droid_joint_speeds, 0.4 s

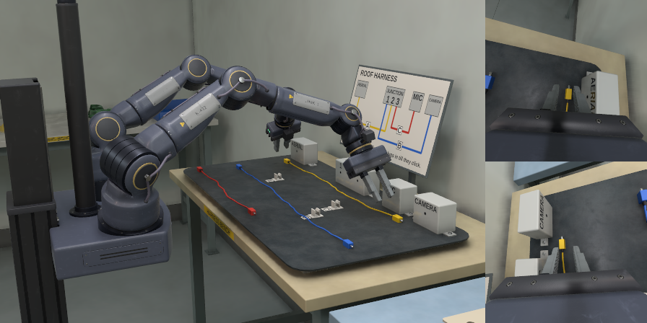R joints -24 71 -52 51 -6 58 98, 693 -286 66, 20 -54 -82, -98 -3 -22, 28. L joints 3 62 6 50 115 -71 -61, 685 344 65, 16 57 -81, 98 3 21, 28. Torso joints 526. Base. Camera -173 -1608 572, 33 91 -25, 94 -35 -3

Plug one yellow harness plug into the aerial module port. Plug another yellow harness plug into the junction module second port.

[0.05, 0.03, 0.01, -0.06, 0.01, 0.01, -0.01, 0.75, 0.00, 0.05, 0.00, -0.07, 0.00, -0.01, -0.02, 0.75, 0.000, 0.000, 0.000, 0.000]
